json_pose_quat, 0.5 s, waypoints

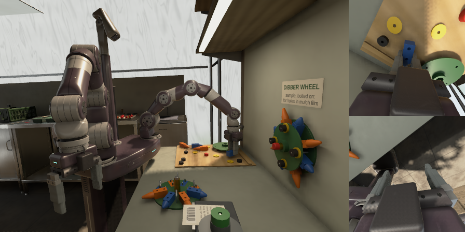R 230 -401 147, 1 -1 -100, 0 -100 1, 94. L 522 330 41, 0 0 -100, -81 59 0, 24. Base. Camera 634 -662 403, -43 89 -15, 90 43 -4
{"right": {"position": [0.230, -0.401, 0.147], "rotation": [0.003, 1.000, 0.001, 0.003], "gripper": 0.094}, "left": {"position": [0.522, 0.330, 0.041], "rotation": [0.000, 0.453, -0.892, -0.001], "gripper": 0.024}, "base": [0.000, 0.000, 0.000]}

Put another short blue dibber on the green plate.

{"right": {"rotation": [0.002, 1.000, 0.001, 0.003]}, "left": {"position": [0.448, 0.169, 0.071], "rotation": [-0.001, 0.581, -0.814, -0.001], "gripper": 0.000}}
